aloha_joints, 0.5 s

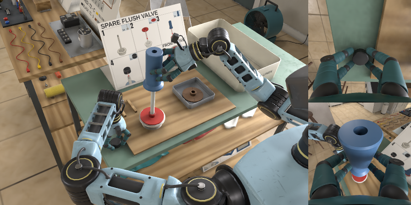R joints 61 2 -36 90 -126 78 -96, 556 117 1081, 38 74 -55, 90 -44 1, 47, tips 19 -31 130, 19 33 131, -19 27 131, -19 -27 131. L joints 74 54 -82 88 -99 85 -47, 518 297 817, 0 0 -100, 15 -99 0, 27, tips 19 22 131, 19 -21 130, -19 -21 130, -19 21 130. Torso joints 629. Base. Camera -114 444 1676, 63 -30 -71, -41 -91 3
[1.299, 0.942, -1.437, 1.536, -1.727, 1.475, -0.828, 0.24, 0.019, 0.022, 0.131, 0.019, -0.021, 0.130, -0.019, -0.021, 0.130, -0.019, 0.021, 0.130, 1.070, 0.027, -0.632, 1.569, -2.201, 1.362, -1.684, 0.42, 0.019, -0.031, 0.130, 0.019, 0.033, 0.131, -0.019, 0.027, 0.131, -0.019, -0.027, 0.131, 0.629, 0.000, 0.000, 0.000]

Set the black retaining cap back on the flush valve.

[1.293, 0.942, -1.439, 1.535, -1.731, 1.467, -0.828, 0.00, 0.019, 0.009, 0.127, 0.019, -0.001, 0.124, -0.019, -0.001, 0.124, -0.019, 0.002, 0.124, 1.029, 0.042, -0.650, 1.585, -2.209, 1.331, -1.694, 0.29, 0.019, -0.005, 0.121, 0.017, -0.010, 0.111, -0.021, -0.007, 0.116, -0.021, 0.008, 0.116, 0.629, 0.000, 0.000, 0.000]
